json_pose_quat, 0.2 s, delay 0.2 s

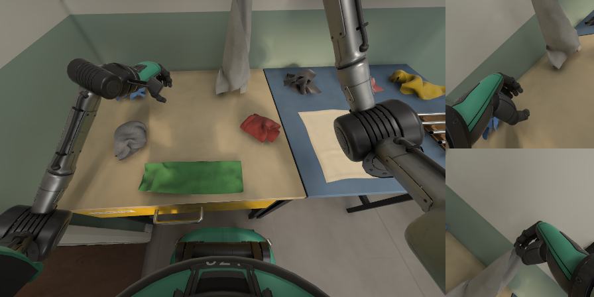R 708 -40 1098, 51 20 -83, 78 30 55, 0, tips 15 48 120, 22 55 125, 4 55 124, -13 51 122, -27 53 109. L 587 190 884, 34 -8 -94, -92 19 -34, 41, tips 15 -19 124, 21 -75 125, 4 -75 125, -13 -76 122, -28 -78 109. Base. Head 0 46. Camera 169 0 1202, 52 0 -85, 0 -100 0
{"right": {"position": [0.708, -0.040, 1.098], "rotation": [0.163, 0.541, 0.790, 0.237], "gripper": 0.000, "thumb": [0.015, 0.048, 0.120], "index": [0.022, 0.055, 0.125], "middle": [0.004, 0.055, 0.124], "ring": [-0.013, 0.051, 0.122], "little": [-0.027, 0.053, 0.109]}, "left": {"position": [0.587, 0.190, 0.884], "rotation": [0.106, -0.621, 0.764, -0.139], "gripper": 0.041, "thumb": [0.015, -0.019, 0.124], "index": [0.021, -0.075, 0.125], "middle": [0.004, -0.075, 0.125], "ring": [-0.013, -0.076, 0.122], "little": [-0.028, -0.078, 0.109]}, "base": [0.000, 0.000, 0.000], "head": [0.000, 0.803]}

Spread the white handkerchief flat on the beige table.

{"right": {"position": [0.697, 0.000, 1.140], "rotation": [0.175, 0.523, 0.791, 0.264], "thumb": [0.019, 0.066, 0.111], "index": [0.020, 0.041, 0.119], "middle": [0.005, 0.048, 0.121]}, "left": {"position": [0.586, 0.189, 0.883], "gripper": 0.042, "thumb": [0.015, -0.018, 0.124], "little": [-0.028, -0.077, 0.109]}}
